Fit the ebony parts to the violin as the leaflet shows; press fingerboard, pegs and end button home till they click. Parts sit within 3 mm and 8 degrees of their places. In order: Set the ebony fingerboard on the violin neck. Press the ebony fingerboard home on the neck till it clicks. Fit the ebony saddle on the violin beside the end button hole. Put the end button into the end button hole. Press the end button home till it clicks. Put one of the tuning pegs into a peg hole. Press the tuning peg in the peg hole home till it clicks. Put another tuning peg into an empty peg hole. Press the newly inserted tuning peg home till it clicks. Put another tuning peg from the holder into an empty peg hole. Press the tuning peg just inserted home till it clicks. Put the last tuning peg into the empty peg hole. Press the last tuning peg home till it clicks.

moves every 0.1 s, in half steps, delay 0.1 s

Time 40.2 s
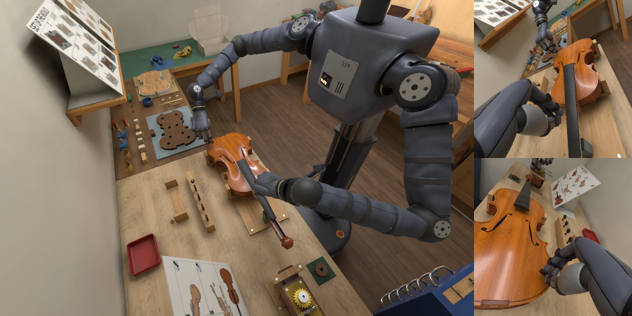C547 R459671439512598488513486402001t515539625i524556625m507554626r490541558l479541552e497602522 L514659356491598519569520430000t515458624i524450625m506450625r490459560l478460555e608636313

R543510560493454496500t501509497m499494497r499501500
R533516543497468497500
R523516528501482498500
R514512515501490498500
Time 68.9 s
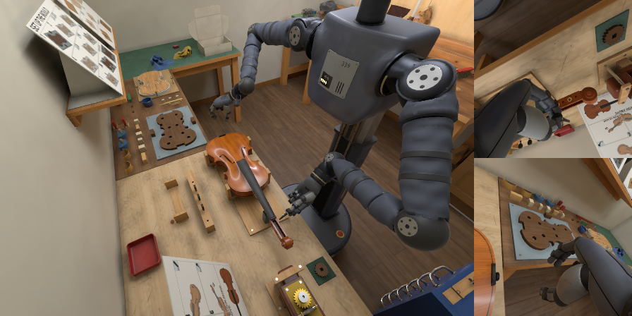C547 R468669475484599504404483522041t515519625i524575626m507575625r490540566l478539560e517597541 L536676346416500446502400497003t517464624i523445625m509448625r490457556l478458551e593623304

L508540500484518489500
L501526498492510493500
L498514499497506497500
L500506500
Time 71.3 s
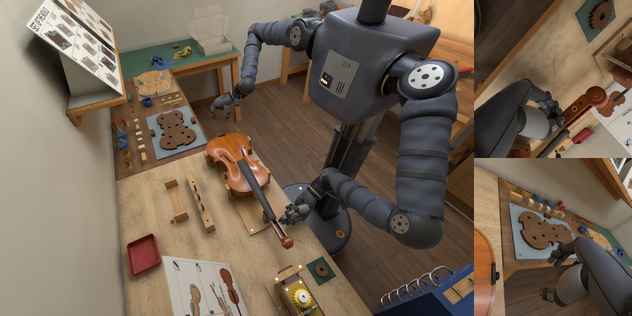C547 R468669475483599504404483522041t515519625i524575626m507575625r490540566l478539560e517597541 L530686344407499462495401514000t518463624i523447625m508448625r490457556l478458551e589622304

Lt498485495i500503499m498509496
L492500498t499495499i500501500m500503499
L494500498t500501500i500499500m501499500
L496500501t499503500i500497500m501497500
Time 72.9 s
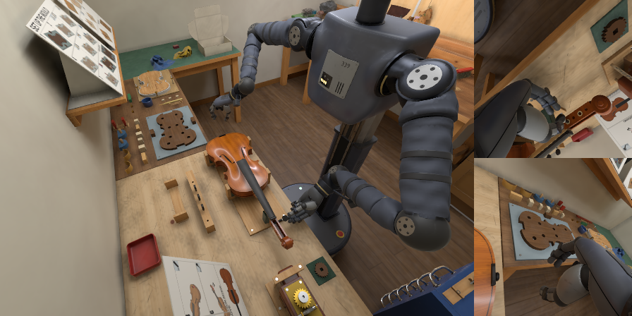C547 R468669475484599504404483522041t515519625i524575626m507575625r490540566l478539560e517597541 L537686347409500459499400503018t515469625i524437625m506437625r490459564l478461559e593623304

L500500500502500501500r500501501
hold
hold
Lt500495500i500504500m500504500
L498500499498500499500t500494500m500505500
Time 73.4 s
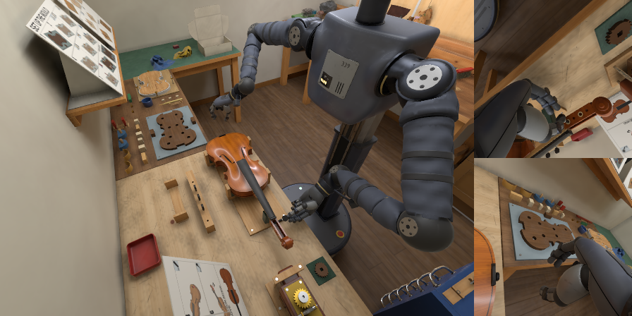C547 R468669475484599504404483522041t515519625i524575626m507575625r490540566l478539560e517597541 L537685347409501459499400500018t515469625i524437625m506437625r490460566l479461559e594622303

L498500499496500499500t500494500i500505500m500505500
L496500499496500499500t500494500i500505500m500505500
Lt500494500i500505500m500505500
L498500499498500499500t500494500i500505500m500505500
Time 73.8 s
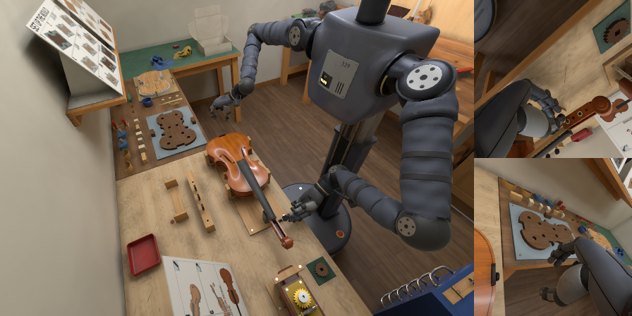C547 R468669475484599504404483522041t515519625i524575626m507575625r490540566l478539560e517597541 L536685347409500459499400502004t515462625i524443625m506443625r490460566l479461559e593623304

L496500499i500505500m500505500
L494500498t500496499i500501500m500501500
L495500496t500492497i499503498m500503498r500500499l500500499
L491498495t501488495i499504498m499504497r500500497l500500497
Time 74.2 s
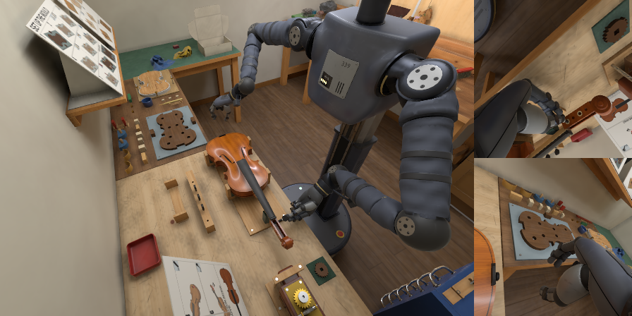C547 R468669475483599504404483522041t515519625i524575626m507575625r490540566l478539560e517597541 L536685346409500459498400503000t516458625i524447626m507447626r490460566l479461559e593623304

L486498492t501488495m499505497l501500497
L480498490r500500497
L476498489r500500497l501499497
L471498485
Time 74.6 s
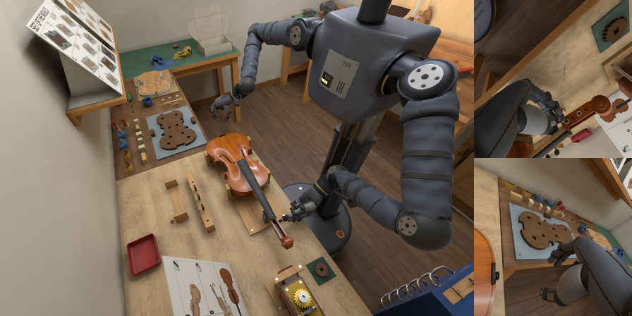C547 R468669475483598504404483522041t515519625i524575626m507575625r490540566l478539560e517597541 L536685346409501459498400503000t515456624i524447625m506446625r490460562l479461556e593622304

L469498485r500500497
L472500488r500500497l500500498
L476500489
hold
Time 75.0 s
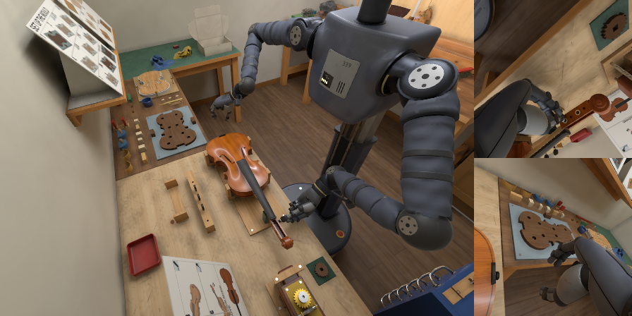C547 R468669475483598504404483522041t515519625i524575626m507575625r490540566l478539560e517597541 L534685345409501459498400503000t515456624i524448625m506446625r491460559l479460553e592622303

Lr499499498l500499499
hold
L478500489
L483500493r500498499l500499499
L491500495
L503500503
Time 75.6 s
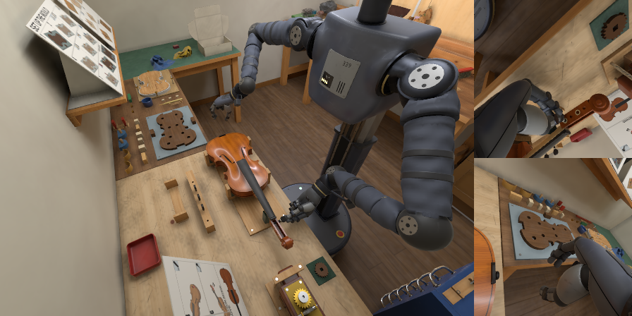C547 R468669475483598504404483522041t515519625i524575626m507575625r490540566l478539560e517597541 L534685345409500459498400503000t515456624i524448625m506446625r490459557l478459552e592622303

L516500509501500502500
L525502514506500502500r500499499
L526500512506500502500t501491497
R502498499 L515500504
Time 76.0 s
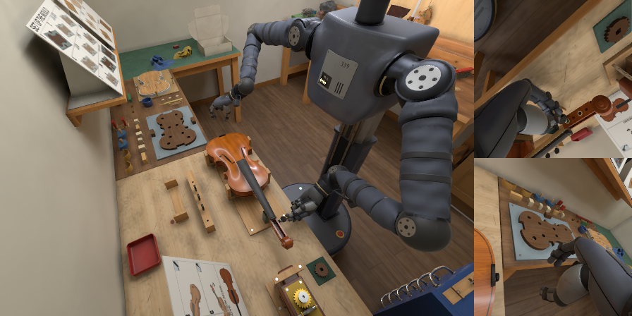C547 R467669475484599505404483522041t515519625i524575626m507575625r490540566l478539560e517597542 L537685347409500459499400501000t515455623i524447625m506448624r490458556l478458551e594623304

hold
L500500500
hold
R499500502 L499500502
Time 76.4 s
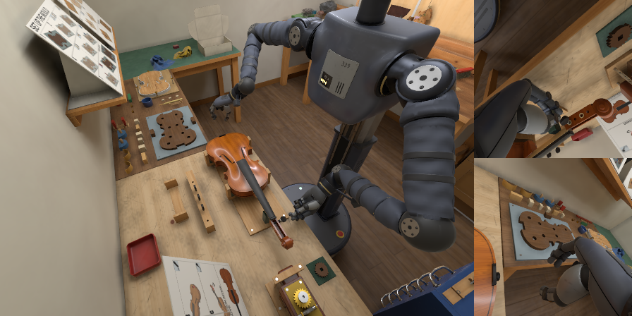C547 R468669475484599504404483522041t515519625i524575626m507575625r490540566l478539560e517597541 L539685347409500459500400500000t515454624i524447625m506448624r490457556l478458551e595623304

L498500499505500504500t500497498i499501499m500500499r500501502l500501501e497494497
L496500499513500506500t500507500i499495500m500494500r500502506l500501503
L493500496522500511500t500514501i500491500m500490501r500502509l501503506
L491500495528500512500t500514501l501502507
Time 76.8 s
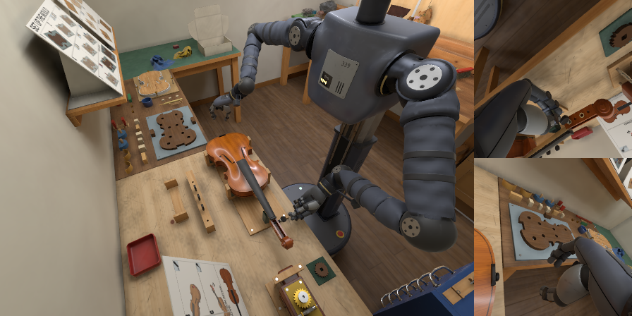C547 R468669475483599504404483522041t515519625i524575626m507575625r490540566l478539560e517597541 L539685348409500459502400495000t515456623i524446625m506446624r490458558l478459552e595622303

L492500493530500513500i500494500
L491500495527500514500r500500502
L487500494522502511500t500501500
L484500491515502506500l500500501
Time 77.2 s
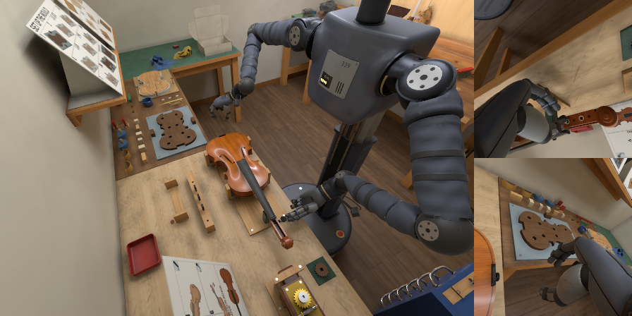C547 R468669475484599504404483522041t515519625i524575626m507575625r490540566l478539560e517597541 L536685347409500458512404474017t515469624i524438625m506438625r490459565l479461559e600618300

L478500489
L476500489
L479500492500500500500
L487500494
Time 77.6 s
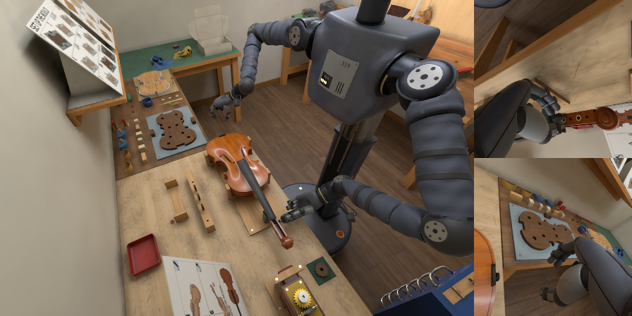C547 R468669475484599504404483522041t515519625i524575626m507575625r490540566l478539560e517597541 L532685344409500459514406468017t515469624i523437625m506437625r490459566l479461560e601616299

L493498496
hold
hold
hold
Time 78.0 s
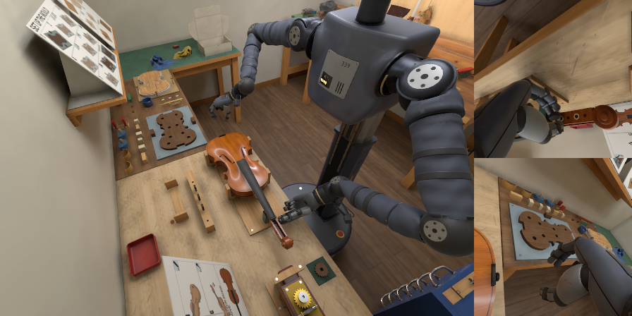C547 R468669475484599504404483522041t515519625i524575626m507575625r490540566l478539560e517597541 L530685344409500459514406468017t515469624i523437625m506437625r490459566l479461560e600616299

Lt500496500i500504500m500505500
hold
Lt500496500m500505500
Lt500496500i500504500m500505500
Lt500496500i500504500m500501499
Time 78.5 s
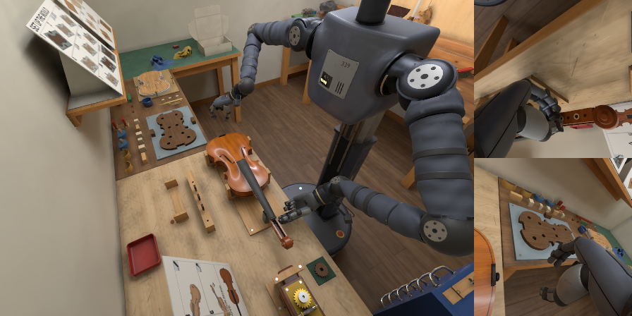C547 R468669475484599504404483522041t515519625i524575626m507575625r490540566l478539560e517597541 L530685344409500459514406468009t515465624i523441625m506442626r490459566l479461560e600616299

Lt500496500i500504500m500500499
L500500500t500499500i500500499m500502499
Lt500493497i499503498m500506498r500500499l500499499
Lt501485494i499507497m500510496r500500497l501500497
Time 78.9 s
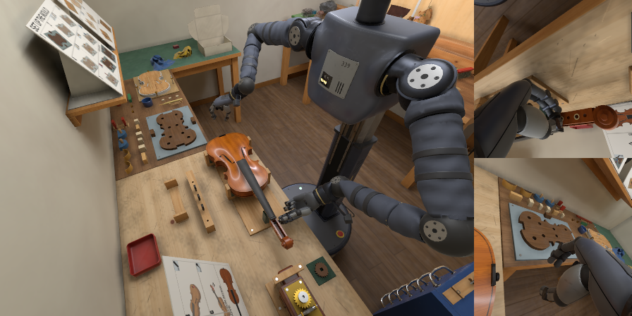C547 R468669475484599504404483522041t515519625i524575626m507575625r490540566l478539560e517597541 L530685344409500459514406468006t515464625i524443625m506443625r490459566l479461560e600616299

Lt502481492i498509497m500510495
Lr500500497l501499497
Lr500500497l501499497
hold
Lr500500497l500500498
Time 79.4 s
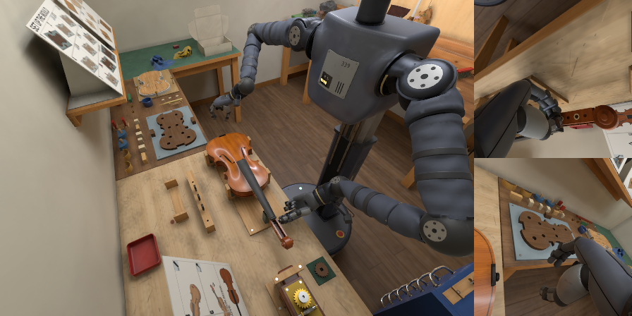C547 R468669475484599504404483522041t515519625i524575626m507575625r490540566l479539560e517597541 L530685344409500459514406468003t515462624i523444625m507444625r490459562l479460556e600616299

L502500501498500499500r500500497l500500498e489500501
L502500501493500496500
L502500501485500494500r500499498l500499498
L502500501479500492500
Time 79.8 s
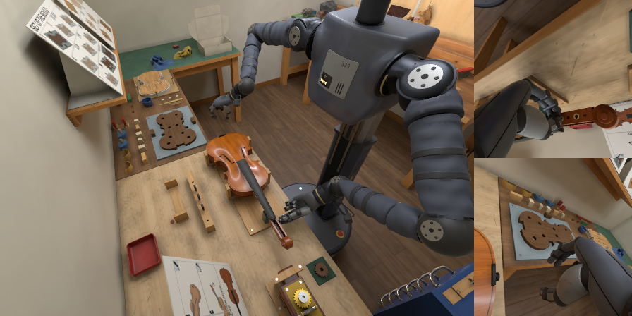C547 R468669475484599504404483522041t515519625i524575626m507575625r490540566l478539560e517597541 L530685344409501459513405470003t516462624i523444625m507444625r491460558l479460553e598616299

L502500501476500489500
L502500501477500487500m499509496r499499499l500499499
L500498500476498489500
L500498500476498489500
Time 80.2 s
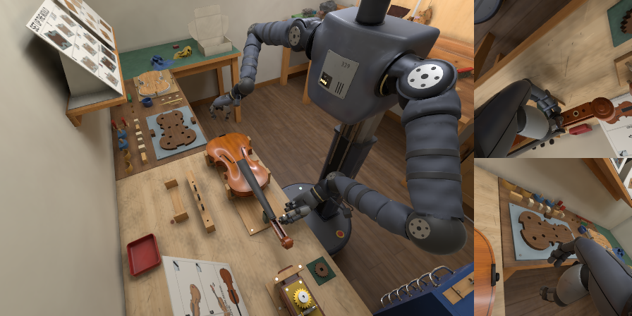C547 R468669475484599504404483522041t515519625i524575626m507575625r490540566l478539560e517597541 L530685344409501459505401487003t516462624i523443625m507445625r490459557l479459552e594618300

L502500501478500489500t500483493r500499499
L502500501483500493500
L500500500489500495500
hold
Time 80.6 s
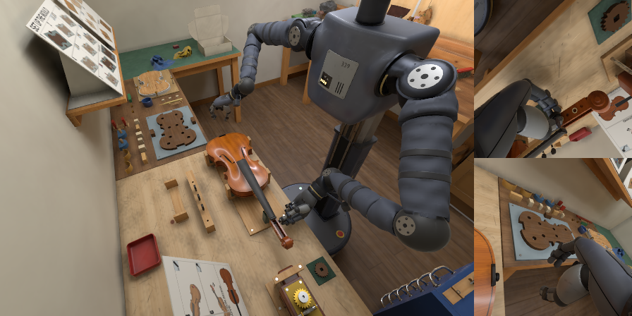C547 R468669475484599504404483522041t515519625i524575626m507575625r490540566l478539560e517597541 L530685344409500459498400503003t516462624i523443625m507445625r490457556l478458551e590620303

hold
L502498501501500502500t500487495i499507497m499506497
L502498501503500503500t500495498i500502499m500502499
Lt500501500i500499500m500499500
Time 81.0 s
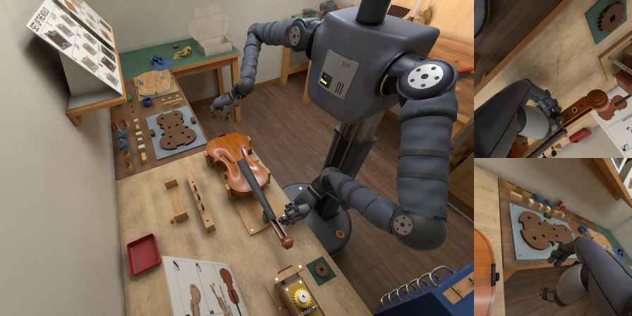C547 R468669475484599504404483522041t515519625i524575626m507575625r490540566l479539560e517597541 L530685344409500459498400504003t516462624i523443625m507445625r490457556l478458551e590621303

L504500501504500501500t500502500i500498500m500498500
L510500503503500503500t500503500i500497500m500497500
L517500507503500503500t500504500i500496500m500497500
L528500512504500501500t500503500i500497500
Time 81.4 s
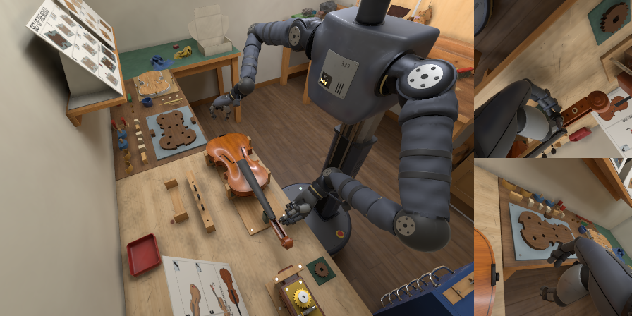C547 R468669475484599504404483522041t515519625i524575626m507575625r490540566l479539560e517597541 L531685344409500459499400502008t516465624i523441625m507443625r490457556l478458551e591621303

L535500516m500496500r500500503l500501501e508508502
L531500515t499502500r500501504l501502505e503508505
L522500511m499497500r500502507l500501504
L511500505r500501504l500501503
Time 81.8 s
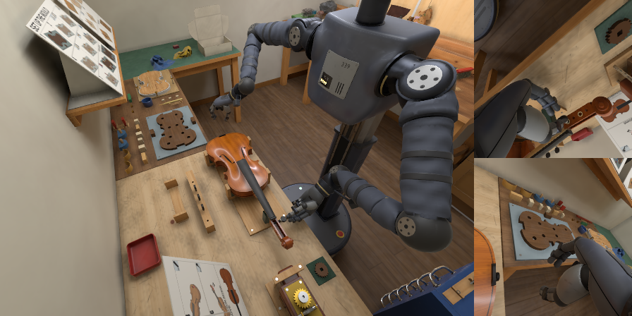C547 R468669475484599504404483522041t515519625i524575626m507575625r490540566l479539560e517597541 L537685347409500459499400500015t516468624i523438625m507438625r490458558l478459553e593622303

Lr500499503l500500502
Lr500500502
L500500500l500500502
L500496500502498501500t500506500i501494500m500495500r500500502
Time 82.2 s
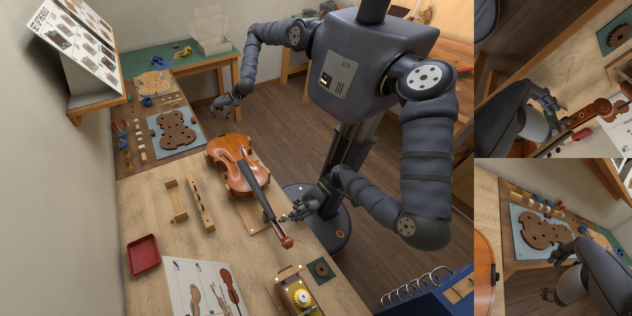C547 R468669475484599504404483522041t515519625i524575626m507575625r490540566l478539560e517597541 L539685348409500459500400500016t515469624i523438625m506437625r490458563l478460556e593623304

L498482499505492504500t500509500i501491500m500492500r500500502l500500502
L492466498513484506500
L476448495526472512500r500501501
L461434491536460519500
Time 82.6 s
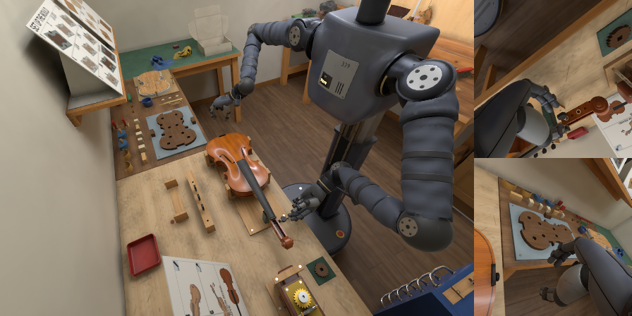C547 R468669475484599504404483522041t515519625i524575626m507575625r490540566l479539560e517597541 L538681347412501453502400495031t515476624i524430625m506430625r490459566l478460559e594622303

L448434485544452521500l501501501
L436440483550446523500
L429454487549444525500e464502508
L426466491549444525500
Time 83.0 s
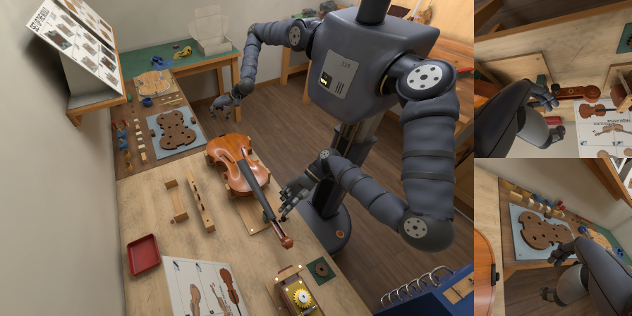C547 R468669475484599504404483522041t515519625i524575626m507575625r490540566l478539560e517597541 L528668343433509426523408467034t515478624i524429625m506429625r490460566l479461560e592621303

L421476493549444525500
L418484495551446525500
L417488499551446525500
L418492501551444525500
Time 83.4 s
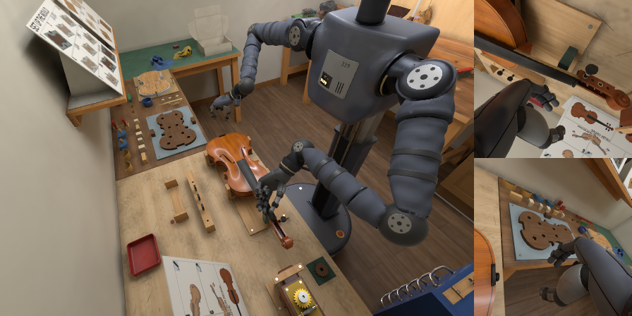C547 R468669475484599504404483522041t515519625i524575626m507575625r490540566l478539560e517597541 L512663342466533412556432453034t515478624i524429625m506429625r490460566l479461560e583624308

L416498509549444525500
L412502516549446525500
L412508524551446525500e449524554
L413512527551446525500e452520557
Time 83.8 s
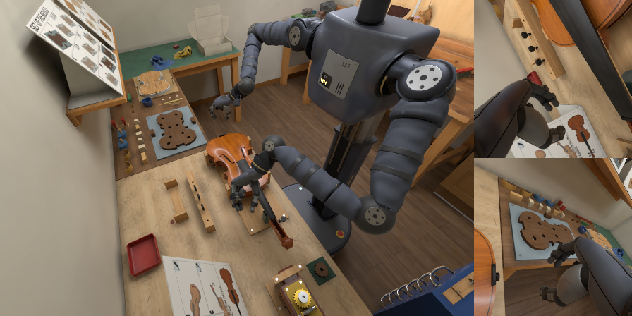C547 R468669475484599505404483522041t515519625i524575626m507575625r490540566l478539560e517597541 L494663344494563422585462463034t515478624i524429625m506429625r490460566l479461560e573630318

L411512526549446525500
L414514525549444525500
L416516523548444527500
L419516522547446526500
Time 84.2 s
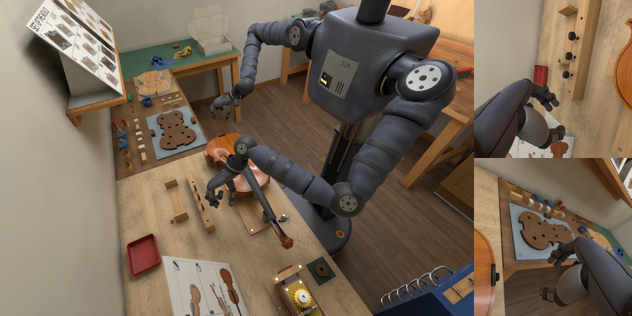C547 R468669475484599504404483522041t515519625i524575626m507575625r490540566l478539560e517597541 L475667352509588454599487495034t515478624i524429625m506429625r490460566l479461560e562634332

L427520520545450524500
L439522516539454522500
L455520510530466517500
L473516507519478512500
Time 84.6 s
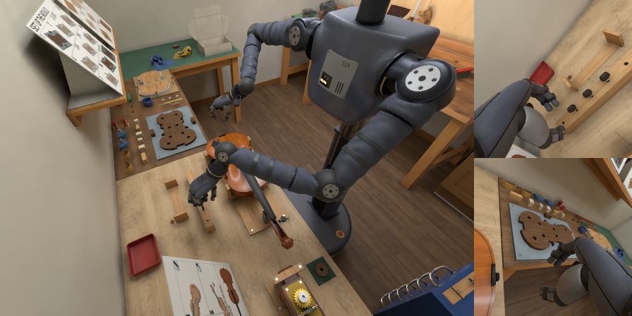C547 R468669475484599504404483522041t515519625i524575626m507575625r490540566l478539560e517597541 L459672358505599491595498532034t515478624i524429625m506429625r490460566l479461560e556636345

L487508502508490507500
hold
L501500498499500502500
hold
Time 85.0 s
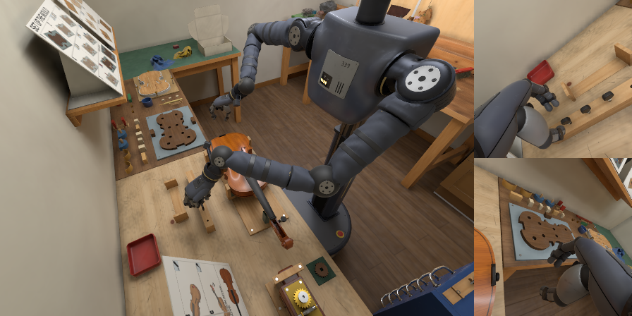C547 R468669475484599504404483522041t515519625i524575626m507575625r490540566l478539560e517597541 L455674359500600501591500541034t515478624i524429625m506429625r490460566l479461560e555636348

Lt500497500i500503500m500504500
L502512501i500504500m500505500
L502524501498502499500t500496500m500505500
L502536501t500497501i500504501m500505500
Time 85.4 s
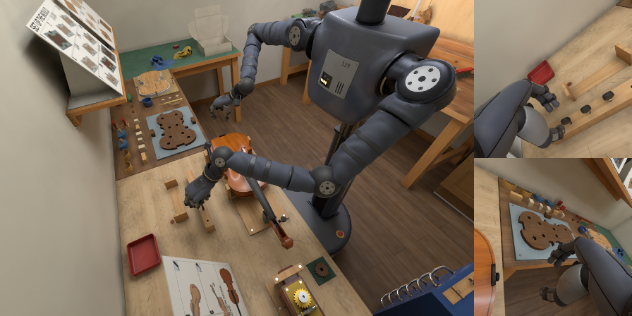C547 R468669475484599504404483522041t515519625i524575626m507575625r490540566l478539560e517597541 L455675359499600501591500541029t515476624i524431625m506432625r490460566l479461560e555637348

L501540498498502501500i500504501m500505500
L500532500t500497500i500504500m500505500
L500518500t499495500i500507500m500505500
L502508501t499495500i500506500m500505500
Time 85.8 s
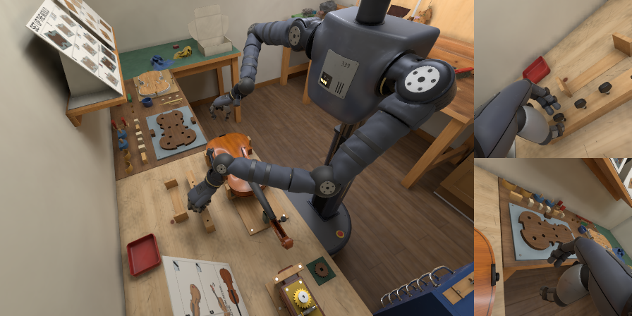C547 R468669475484599504404483522041t515519625i524575626m507575625r490540566l478539560e517597541 L455683359499600499592501540021t516473625i524436626m506438625r490460566l479461560e556638349

Lt500496500i499506500m500505500
L500500500t500495500i499507500m500505500
Lt500495500i500506500m500505500
Lt500495500i500507500m500505500
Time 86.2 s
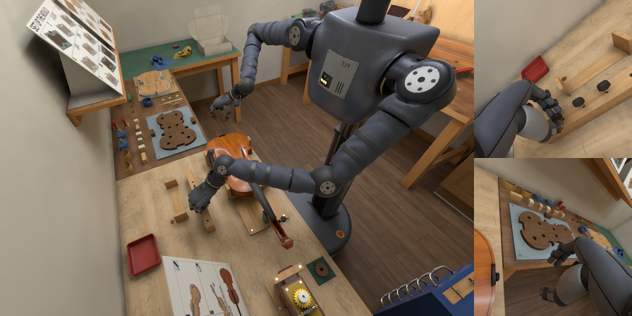C547 R468669475484599504404483522041t515519625i524575626m507575625r490540566l479539560e517597541 L455684359499600499592501540009t515467624i524443626m506444625r490460566l479461560e557639350

Lt500498499i500503499m500501499
Lt501490496i498506497m500504497r500500499l500500499
Lt502481493i497509496m499508495r500500497l500500497
Lt503477491i497512495m499511494l501500497
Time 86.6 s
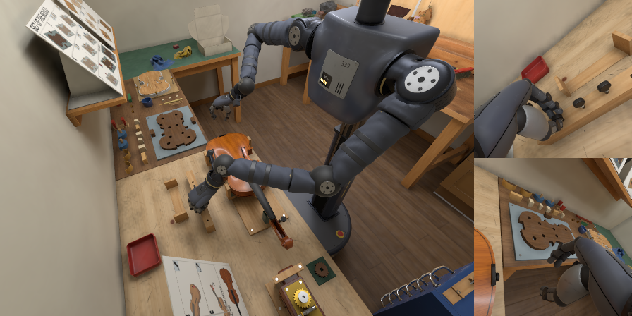C547 R468669475484599504404483522041t515519625i524575626m507575625r490540566l478539560e517597541 L455684359499600499592501540005t515466624i524446626m506445625r490460566l479461560e556638350

Lr500500497
Lr500500497l501499497
L500492500
L502482501r500500497
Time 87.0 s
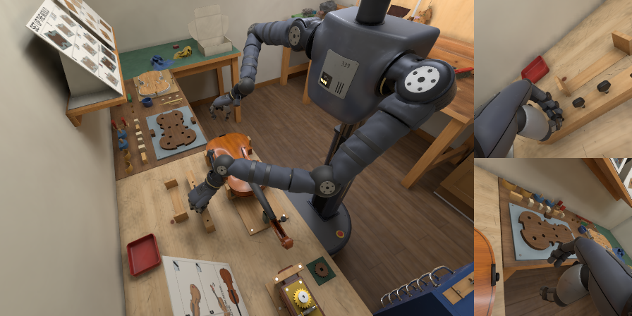C547 R468669475484599504404483522041t515519625i524575626m507575625r490540566l478539560e517597541 L455684359499600499592501540003t515464624i524447626m507446625r490460562l479461556e557639350

L502472501i497512495r500500497l500500498
L500466500e494492486
L500470500r500499497l500500498e493490488
L501478498
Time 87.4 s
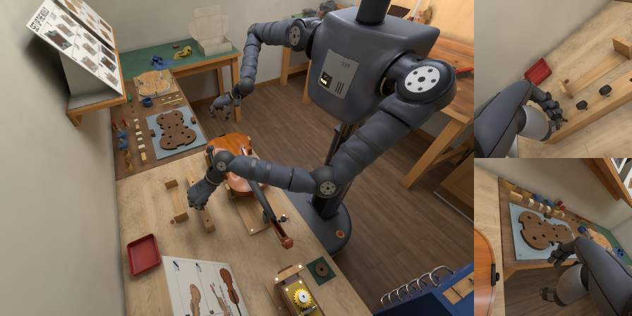C547 R468669475484599504404483522041t515519625i524575626m507575625r490540566l478539560e517597541 L455679359499600499592501540003t515464624i524447626m507446625r491460559l479460553e556638348

hold
Lr499499499l500499499
hold
hold
L507494498491510495500r500499499l500499499
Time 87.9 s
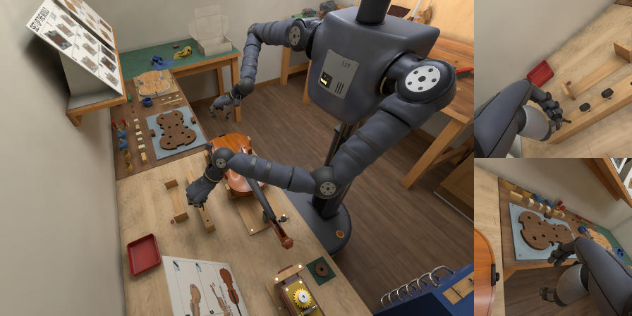C547 R468669475484599504404483522041t515519625i524575626m507575625r490540566l478539560e517597541 L455676359499600499592501540003t515464624i524447626m507446625r490458557l479459551e556637347

L518486497482522491500
L536480490468534487500
L558476480457546483500
L578474469450554479500
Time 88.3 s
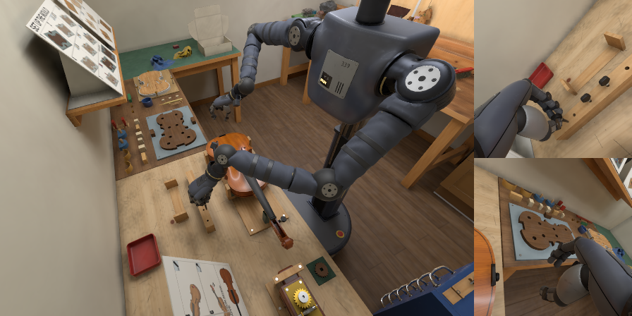C547 R468669475484599504404483522041t515519625i524575626m507575625r490540566l478539560e517597541 L459674357504599485597500525003t515464624i524447626m507446625r490458556l478458551e557636343

L595476461447556476500
L605480456447558476500
L610482453445558474500
L612482453445558474500e570466412
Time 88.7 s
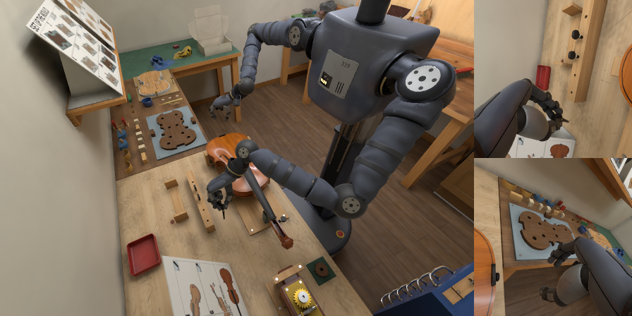C547 R468669475484599504404483522041t515519625i524575626m507575625r490540566l478539560e517597541 L479668347503584445598487485003t515464624i524447626m507446625r490458556l478458551e568635327

L609484455445558475500e575458416
L607490463445558475500
L602496473445558474500
L596504486445558474500
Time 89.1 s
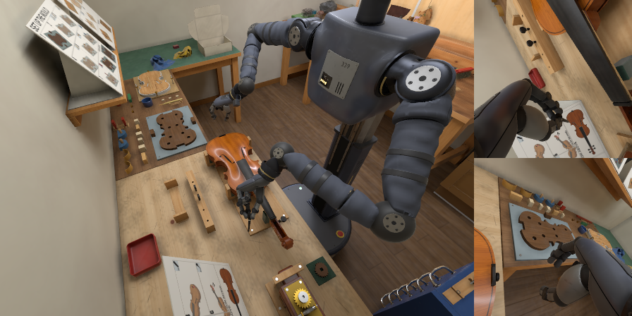C547 R468669475484599504404483522041t515519625i524575626m507575625r490540566l479539560e517597541 L502663337483554418579457456003t515464624i524447626m507446625r490458556l478458551e584626309

L590510497447558476500
L589516503447558476500
L586524504445558475500t504478492r500499500
L581536509445558475500
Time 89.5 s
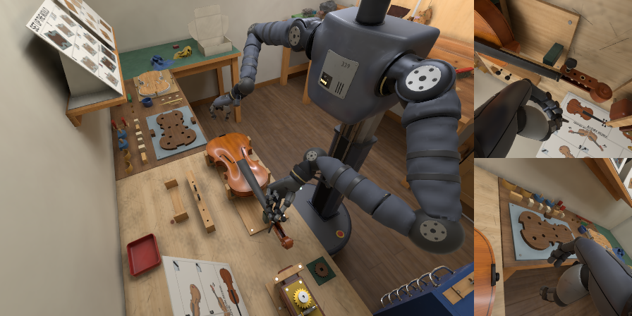C547 R468669475484599504404483522041t515519625i524575626m507575625r490540566l478539560e517597541 L521664335451523416547426452003t515464624i524447626m507446625r490458556l478458551e598620301

L575546514447556476500
L564556517450554479500
L552562515456548481500e518500501
L535560508465538484500e503504503
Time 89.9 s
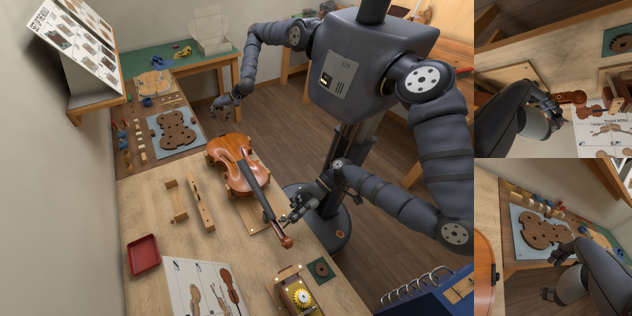C547 R468669475484599504404483522041t515519625i524575626m507575625r490540566l478539560e517597541 L537673338421503439516405475003t515464624i524447626m507446625r490457556l478458551e609617299

L518552503476528489500
L506540500485516494500
L500526500491508495500
L498512499
